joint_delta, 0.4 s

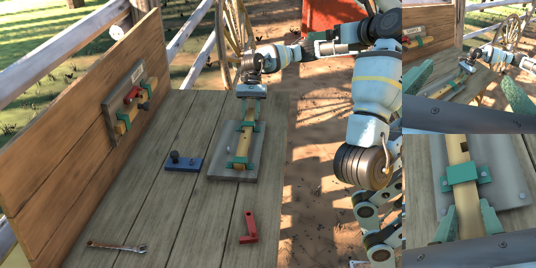R joints 94 38 -65 92 -85 68 -38, 565 -97 41, 6 62 -78, 99 -11 0, 35. L joints 111 44 -12 137 -85 86 32, 346 144 438, 57 -77 -29, -82 -56 -12, 110. Torso joints 391. Base. Camera 535 1190 812, 14 -83 -54, -99 -11 -9

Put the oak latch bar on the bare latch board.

R500474495489489489512465 L499500501499500500499500
